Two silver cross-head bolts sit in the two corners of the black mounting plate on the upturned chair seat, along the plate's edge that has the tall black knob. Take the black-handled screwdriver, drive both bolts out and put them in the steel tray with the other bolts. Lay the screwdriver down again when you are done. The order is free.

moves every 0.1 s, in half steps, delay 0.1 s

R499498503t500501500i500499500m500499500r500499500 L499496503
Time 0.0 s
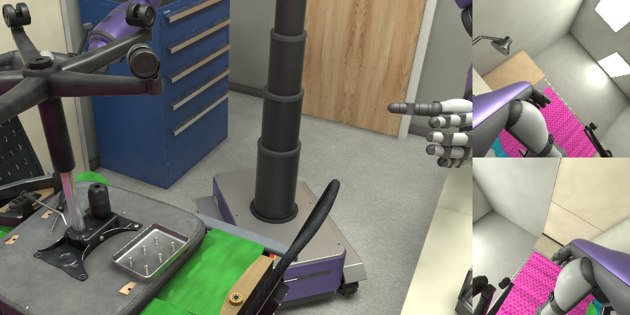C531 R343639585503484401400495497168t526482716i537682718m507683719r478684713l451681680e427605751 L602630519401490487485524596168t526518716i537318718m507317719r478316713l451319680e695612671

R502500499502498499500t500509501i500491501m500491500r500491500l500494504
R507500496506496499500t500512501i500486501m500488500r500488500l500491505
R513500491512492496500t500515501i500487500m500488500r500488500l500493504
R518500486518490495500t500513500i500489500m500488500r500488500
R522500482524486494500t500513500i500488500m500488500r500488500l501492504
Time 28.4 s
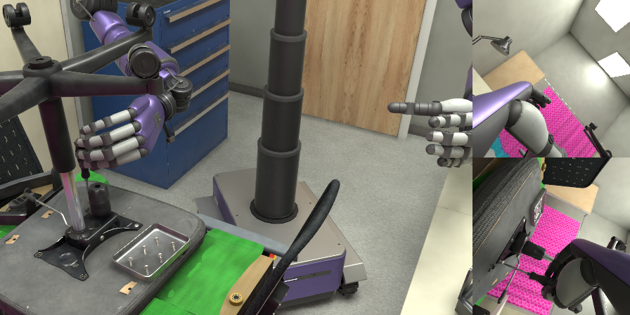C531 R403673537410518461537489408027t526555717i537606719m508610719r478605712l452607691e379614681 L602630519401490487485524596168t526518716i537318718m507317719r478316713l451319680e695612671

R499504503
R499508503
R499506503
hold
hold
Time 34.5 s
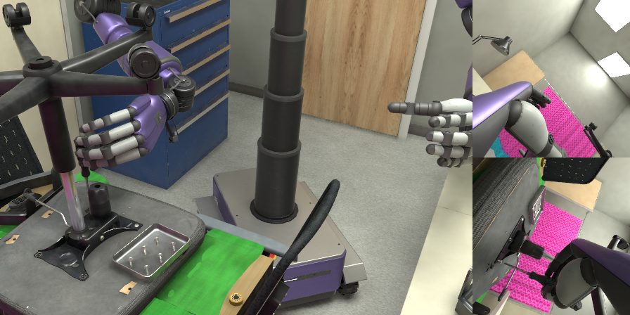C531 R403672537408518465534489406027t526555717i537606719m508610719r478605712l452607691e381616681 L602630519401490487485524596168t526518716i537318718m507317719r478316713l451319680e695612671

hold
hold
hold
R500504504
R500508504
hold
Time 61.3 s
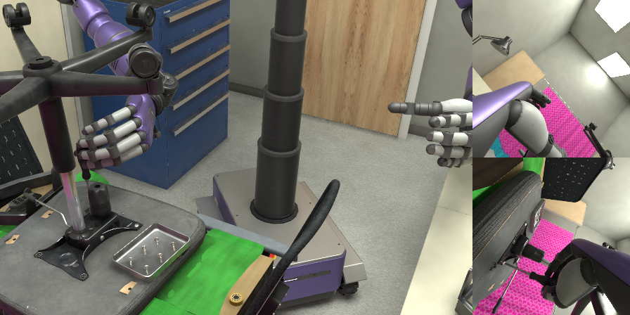C531 R403674538423518439560489421027t526555717i537606719m507609719r479604712l452607691e361596680 L602630519401490488485524596168t526518716i537318718m507317719r478316713l451319680e695612671

R488506511500464500500
R485506510501464502500
R485506510501464502500
R485506510500464500500
R484506508500466500500
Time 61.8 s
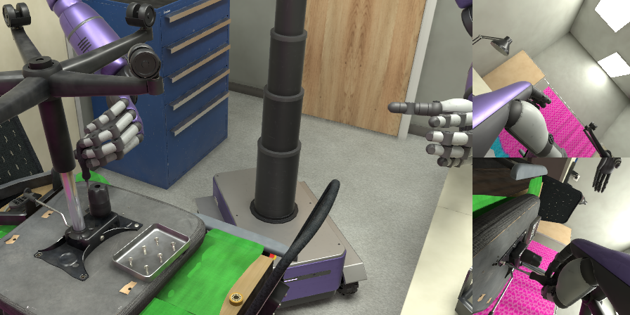C531 R402674539449518416584488447027t526555717i537606719m506609720r479605712l452607691e345571668 L602630519401490488485524596168t526518716i537318718m507317719r478316713l451319680e695612671

R485506506501466502500
R485506506501466502500m501495498r501496499
R484504504503466501500
R484504504503468501500
R488506502501482502500
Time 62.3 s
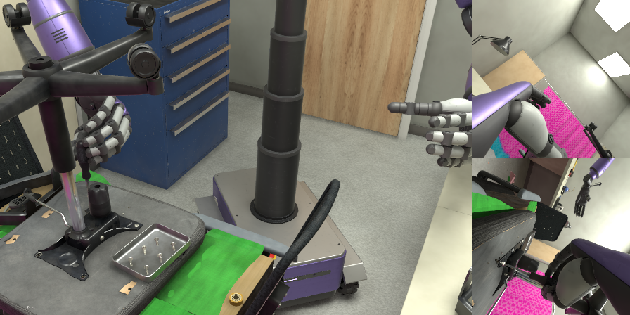C531 R401674539481518403597489479027t526555717i537606719m507609719r479605713l452607691e339553651 L602630519401490487485524596168t526518716i537318718m507317719r478316713l451319680e695612671

hold
R499506503501504502500
hold
R496504502
R496494502
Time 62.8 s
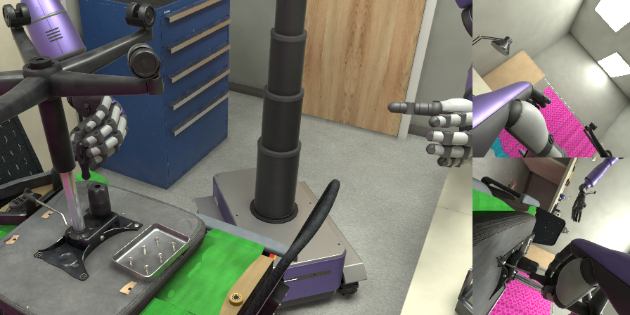C531 R401674539483518403598489481027t526555717i537606719m507609719r479605713l452607691e339553651 L602630519401490487485524596168t526518716i537318718m507317719r478316713l451319680e695612671

R499482503500502500500
R504482500500514500500
R511490499500528500500
R513496500500538500500
R513496500500538500500
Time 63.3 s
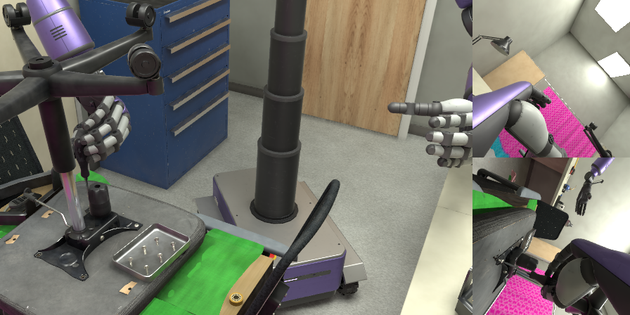C531 R401672538465519408592490463027t527555717i537606719m507609719r479604712l452607691e339557657 L602630519401490487485524596168t526518716i537318718m507317719r478316713l451319680e695612671

R513496500499536498500
R513498500499534498500
R512496498499534498500e548600545
R512496496499534498500e555602537
R512496494499534498500e563604530
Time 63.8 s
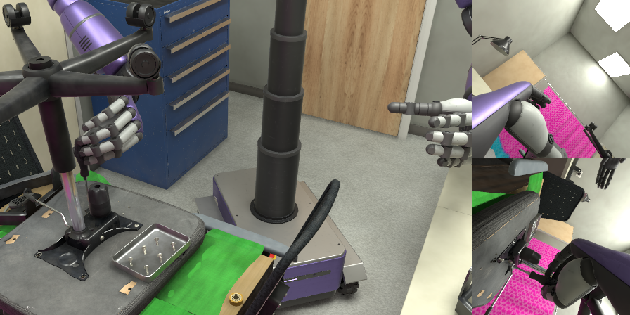C531 R402672538435518426573490433027t527555717i537606719m507609719r479604712l452607691e350580674 L602630519401490487485524596168t526518716i537318718m507317719r478316713l451319680e695612671

R511498494499534498500e572606521
R510496493499534498500e578606512
R510498493499534498500e584604502
R510498493499534498500e592602491
R509498491499536498500e597598484
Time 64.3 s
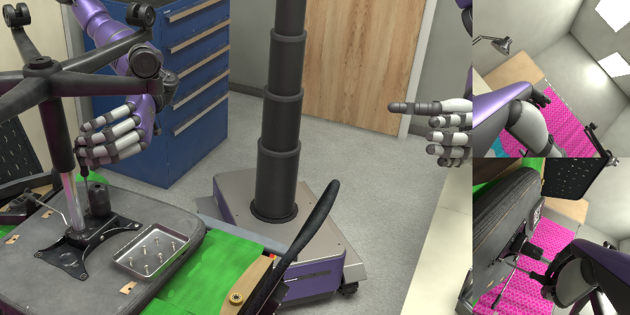C531 R402672538414518453546490412027t527555717i537606719m507609719r479604712l452607691e370606680 L602630519401490487485524596168t526518716i537318718m507317719r478316713l451319680e695612671

R509496491499536498500e603594474
R506496490499536498500e605586464
R506498490499536498500e605580455
R504498491499536498500
R504498491500534500500
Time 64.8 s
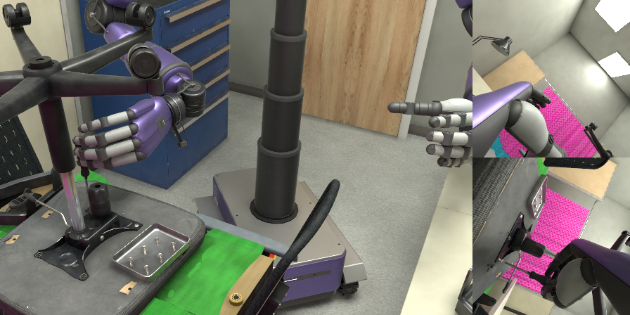C531 R403672537403518486512489401027t527555717i537606719m507609719r479604712l452607691e395627674 L602630519401490487485524596168t526518716i537318718m507317719r478316713l451319680e695612671

R503498489500536500500
R503498487500536500500
R503498487499534498500
R502498495501522497500
hold
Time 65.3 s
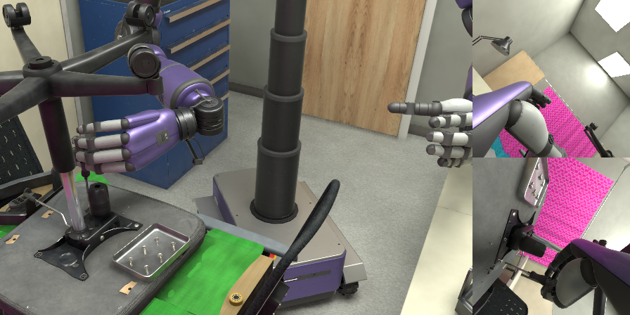C531 R403672536403518517481490402026t527555717i537606719m507609719r479604712l452607691e418638660 L602630518401490487485524596168t526518716i537318718m507317719r478316713l451319680e695612672

R500502504
R499506503
hold
hold
hold
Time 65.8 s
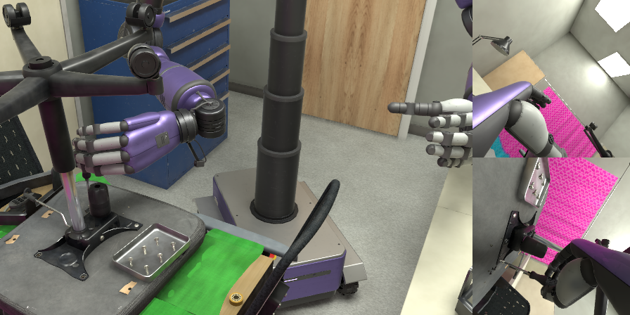C531 R404673536403518516482490402026t527555717i537606719m507609719r479604712l452607691e418638661 L602630518401490487485524596168t526518716i537318718m507317719r478316713l451319680e695612671

hold
R499494503
R499490503
hold
hold
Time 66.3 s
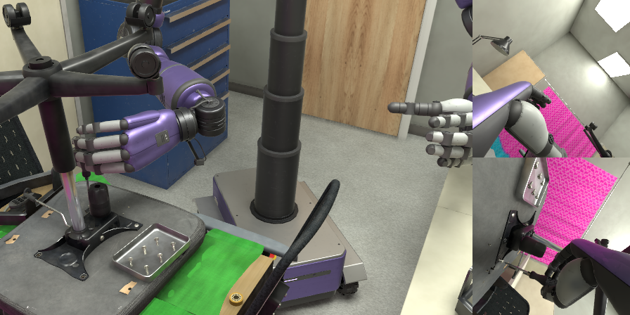C531 R404672536403519516482490402026t527555717i537606719m507609719r479604712l452607691e417637661 L602630519401490487485524596168t526518716i537318718m507317719r478316713l451319680e695612671

R497504504
R499508503
hold
hold
hold
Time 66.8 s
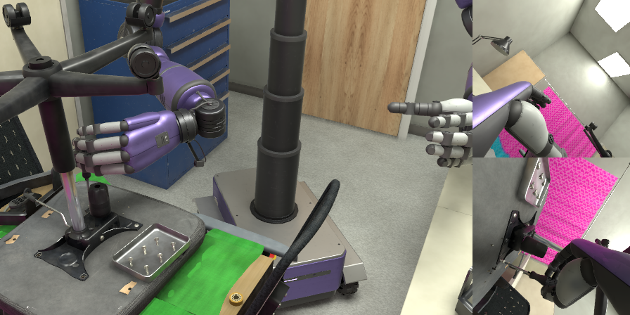C531 R404673536403518516482490402026t527555717i537606719m507609719r479604712l452607691e418638661 L602630519401490487485524596168t526518716i537318718m507317719r478316713l451319680e695612671

hold
R496504502
R496508502
hold
hold
R499504507500484500500
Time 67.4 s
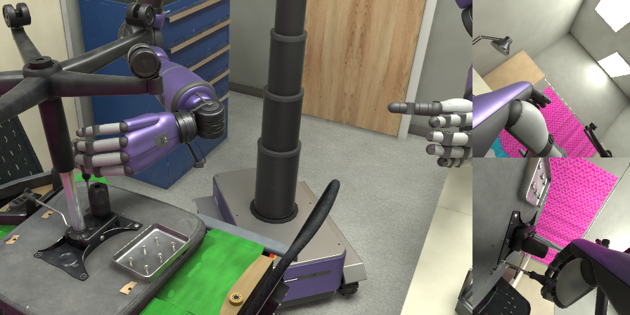C531 R403674536403518516482490402026t527555717i537606719m507609719r479604713l452607691e418638661 L602630519401490487485524596168t526518716i537318718m507317719r478316713l451319680e695612671

R499506512500468500500e440476527
R496506518498462501500e418466538
R493506517498462501500e415460535
R494506514500462500500
R494504514500462500500
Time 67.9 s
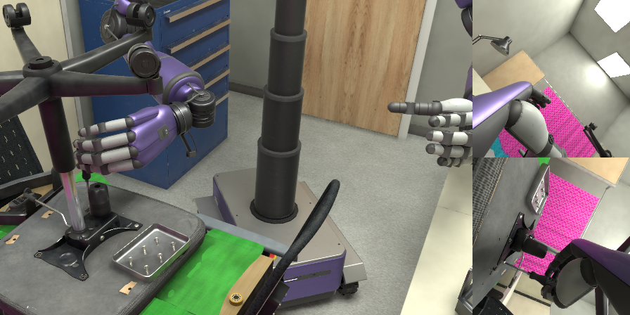C531 R403674537403518487511489401027t526555717i537606719m507609719r479605713l452607691e395627674 L602630519401490488485524596168t526518716i537318718m507317719r478316713l451319680e695612671

R493506517500462500500
R492506515500462500500
R489506514500464500500
R489506514500464500500
R489506514500464500500e425426480
